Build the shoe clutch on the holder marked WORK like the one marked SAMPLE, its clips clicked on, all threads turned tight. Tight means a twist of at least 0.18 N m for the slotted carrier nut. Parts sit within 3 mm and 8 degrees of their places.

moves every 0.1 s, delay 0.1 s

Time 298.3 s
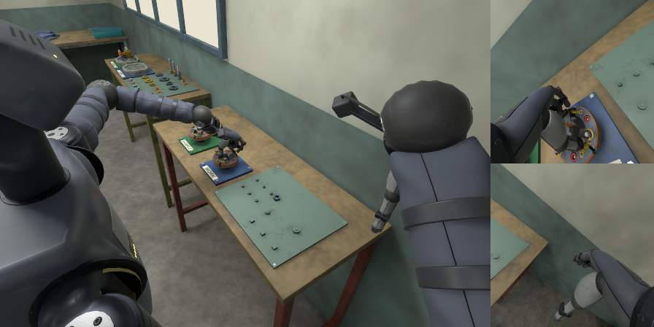C536 R563578326500600500583500556096t515488623i521606624m504606625r487607622l472604602e540571243 L487652470500600500417500444026t516481607i516425607m507456574r490460566l479461560e389581451

L498497499
L499493500
L500491500
L500489499
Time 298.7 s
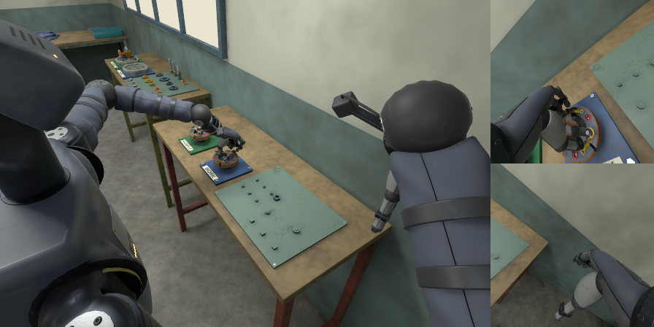C536 R563578326500600500583500556096t515488623i521606624m504606625r487607622l472604602e540571243 L486650470500600500417500444026t516481607i516425607m507456574r490460566l479461560e388581451

L500489499
L500493500
hold
hold
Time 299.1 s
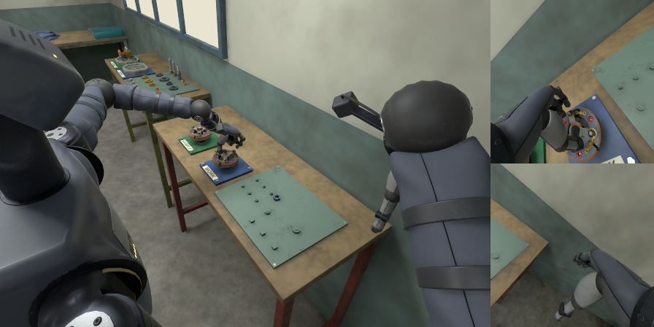C536 R563578326500600500583500556096t515488623i521606624m504606625r487607622l472604602e540571243 L486646470500600500417500444026t516481607i516425607m507456574r490460566l479461560e387580451

L500494500
L500488500
L500485500
L500486500
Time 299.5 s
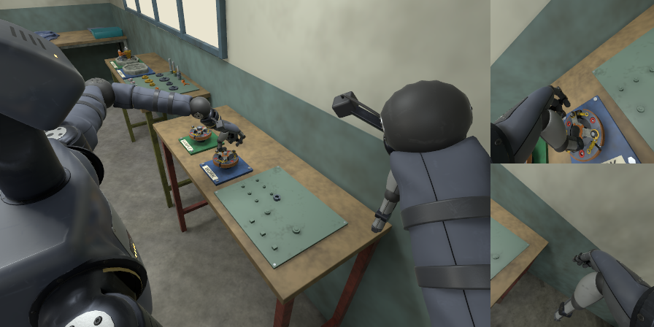C536 R563578326500600500583500556096t515488623i521606624m504606625r487607622l472604602e540571243 L486643470500600500417500444026t516481607i516425607m506456574r490460566l479461560e387580451

L500492500
L500497500
hold
hold
hold
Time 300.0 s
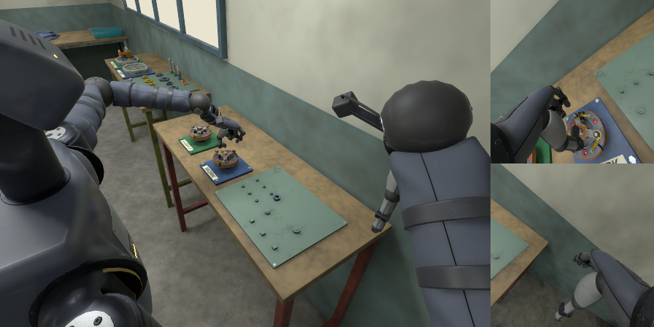C536 R563578326500600500583500556096t515488623i521606624m504606625r487607622l472604602e540571243 L487640470500600500417500444026t516481607i516425607m506456574r490460566l479461560e386579451

Lt500502504i500497506m499501504
Lt502509512i501487514m499496522
Lt502520516i502477516m498478542
Lt500527512i504475510m500445545
Lt498522505i506486504m498443529
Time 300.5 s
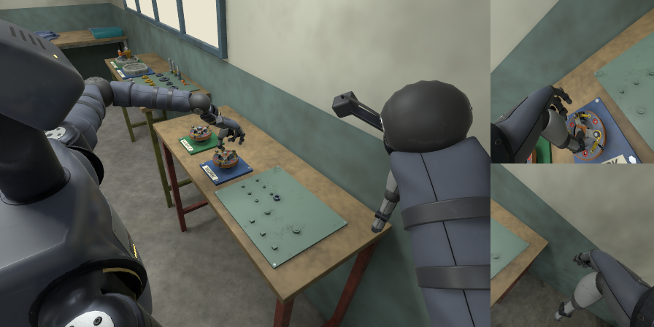C536 R563578326500600500583500556096t515488623i521606624m504606625r487607622l472604602e540571243 L487640470500600500417500444066t518500623i518401624m504436616r490460566l479461560e386579451

Lt498511500i506493499m502461508
Lt498504499m502482500
hold
hold
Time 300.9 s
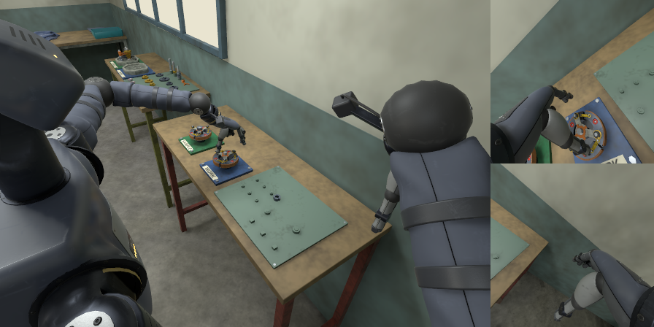C536 R563578326500600500583500556096t515488623i521606624m504606625r487607622l472604602e540571243 L487640470500600500417500444096t516511623i523398625m506394626r490460566l479461560e386579451

Lm500499500
Li500496499
hold
L501499498t500490502i500503500m500505500
L507495492500501500500t500483502i500512501m500512500
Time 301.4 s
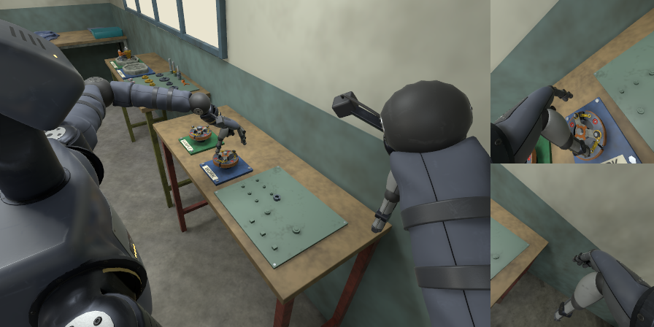C536 R563578326500600500583500556096t515488623i521606624m504606625r487607622l472604602e540571243 L487640470500600500417500444096t515512623i524395625m506394626r490460566l479461560e386579451

L514492484500502500500t500484501i500514501e513495502
L523496473500504500500t500489500i500511500m500511500e521494503
L530502465500506500500t500490500i500510500m500511500e528497503
L534508461500507500500t500486500i500510500m500511500e536498502
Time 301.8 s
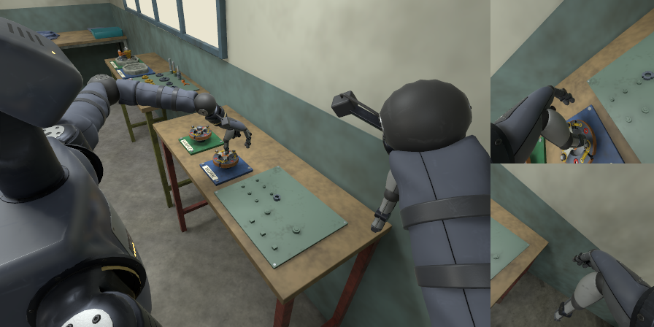C536 R562578326500600500583500556096t515488623i521606624m504606625r487607622l472604602e540571243 L496639459500600500414500449067t515493625i523412626m506409626r490460566l479461560e395577452

L535511460500508500500t500487500i500511500m500512500
L535513459500509500500t500496500i500511500m500512500
L534516460500509500500t500498500i500505500m500507500
L533517461500508500500t500498500i500504500m500506500
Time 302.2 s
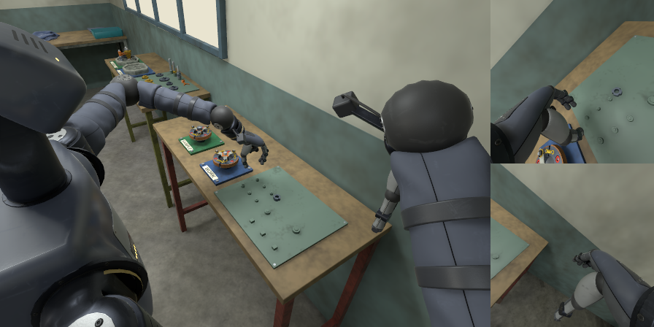C536 R563577326500600500583500556096t515488623i521606624m504606625r487607622l472604602e541571244 L511644442500600500408500460044t515483625i523425626m506423626r490460566l479461560e412578451

L531517463500507500500t500498499i500502499m500501499l500500499e539505493
L527516468500506500500t500494499i500505499m500504499r500500497l500500498
L522515475500504499500t500499500i500502500m500502500r500500499l500500499
L515514482500502499500t500495500i500503500m500503500r500500498l500500499
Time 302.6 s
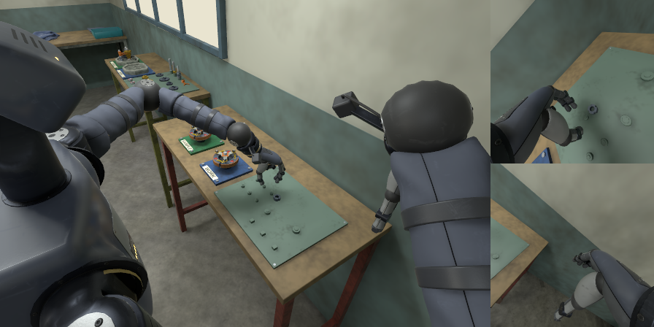C536 R563578326500600500583500556096t515488623i521606624m504606625r487607622l472604602e540571244 L523651429499600500405499468037t515479624i523428625m506426625r490460565l479461559e425580449

L508513490t500502500i500498500m500500501r500500502l500500501
L503509496m500499500
L501504499m500499500
L500501500
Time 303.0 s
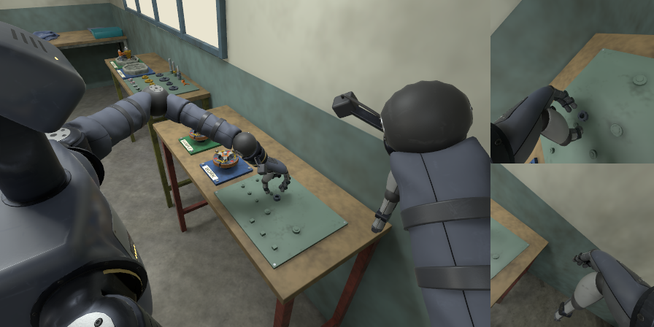C536 R563578326500600500583500556096t515488623i521606624m504606625r487607622l472604602e540571244 L526656425500600500405500469038t515479624i523427625m506427625r490460566l478461559e431584447

hold
hold
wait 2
Re499496497 L503504499500501500500
L506508498500502500500
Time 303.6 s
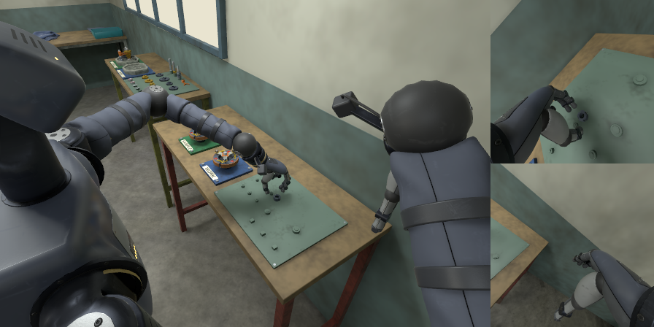C536 R563578326500600500583500556096t515488623i521606624m504606625r487607622l472604602e540571243 L526656425500600500405500470039t515480624i523426625m506426625r490460566l478461559e431584447

L506510497500502500500
L504511499
L503508500
L500507500
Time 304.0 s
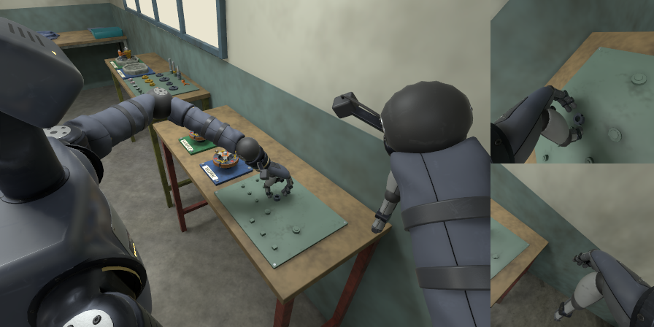C536 R563578326500600500583500556096t515488623i521606624m504606625r487607622l472604602e540570243 L529661424500600500404500471039t515480624i523426625m506426625r490460566l478461559e434586446

L499506500
L500504500
hold
hold
